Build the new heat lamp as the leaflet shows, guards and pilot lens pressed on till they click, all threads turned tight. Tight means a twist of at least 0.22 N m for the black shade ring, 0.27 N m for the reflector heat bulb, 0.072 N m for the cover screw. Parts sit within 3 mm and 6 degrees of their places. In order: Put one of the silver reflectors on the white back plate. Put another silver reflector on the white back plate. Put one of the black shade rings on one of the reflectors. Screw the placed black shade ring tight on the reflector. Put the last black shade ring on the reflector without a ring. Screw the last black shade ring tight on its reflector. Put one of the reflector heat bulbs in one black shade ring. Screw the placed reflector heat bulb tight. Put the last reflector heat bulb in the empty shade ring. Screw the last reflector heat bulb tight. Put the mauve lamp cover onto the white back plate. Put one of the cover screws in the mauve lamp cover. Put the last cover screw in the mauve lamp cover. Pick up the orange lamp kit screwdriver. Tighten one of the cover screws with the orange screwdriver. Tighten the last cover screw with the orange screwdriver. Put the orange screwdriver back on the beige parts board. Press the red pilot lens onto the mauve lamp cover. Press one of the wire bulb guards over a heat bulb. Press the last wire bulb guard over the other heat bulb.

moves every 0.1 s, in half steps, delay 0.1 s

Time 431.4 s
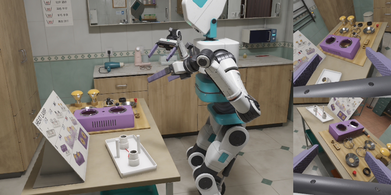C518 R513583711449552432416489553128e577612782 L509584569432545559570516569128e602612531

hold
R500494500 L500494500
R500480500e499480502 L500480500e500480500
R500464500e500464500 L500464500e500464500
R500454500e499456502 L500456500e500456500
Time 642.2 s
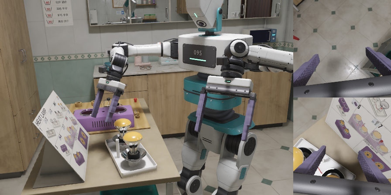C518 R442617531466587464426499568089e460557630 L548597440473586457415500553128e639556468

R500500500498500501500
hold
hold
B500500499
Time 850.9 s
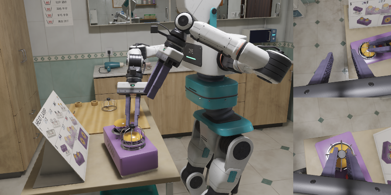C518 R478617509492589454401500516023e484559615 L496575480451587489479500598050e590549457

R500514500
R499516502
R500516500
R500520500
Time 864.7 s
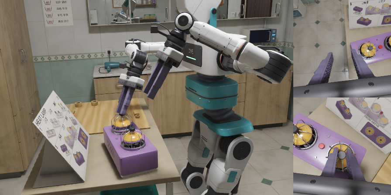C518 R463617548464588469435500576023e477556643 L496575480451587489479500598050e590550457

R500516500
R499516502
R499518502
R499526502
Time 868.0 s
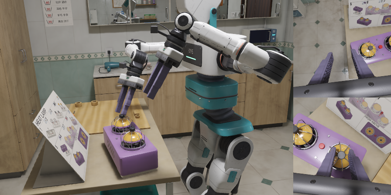C518 R464615548465588469435501576035e477556643 L496575480451587489479500598050e590550457

R547448556
R559448567
R562448569
R560450568
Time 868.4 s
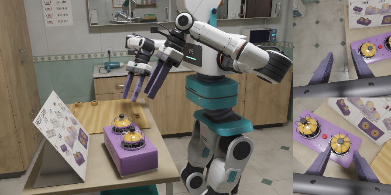C518 R476601562464588468434501576061e477548655 L496575480451587489479500598050e590550457

R558454563
R546462552
R532474535e509476521
R516488517
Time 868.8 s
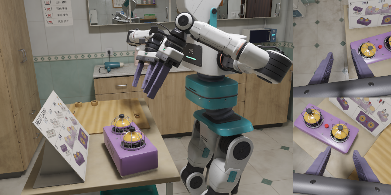C518 R486592573464588468435501576061e479542662 L496575480451587489479500598050e590550457

R505498505
hold
hold
hold
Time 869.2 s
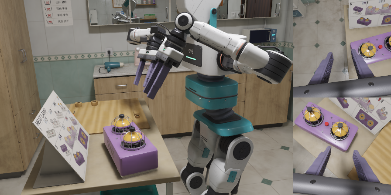C518 R487592574465588469435501576061e480542663 L496575480451587489479500598050e590550457

hold
hold
hold
hold
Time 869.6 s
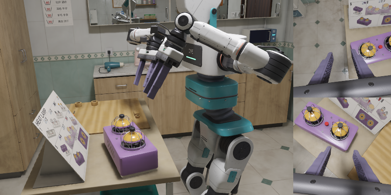C518 R487592574465588469435501576061e480542663 L496575480451587489479500598050e590550457

hold
hold
hold
hold
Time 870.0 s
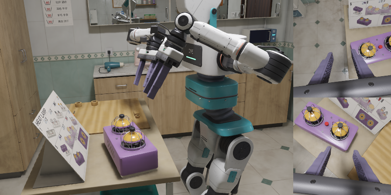C518 R487592574465588469435501576061e480542663 L496575480451587489479500598050e590550457

done
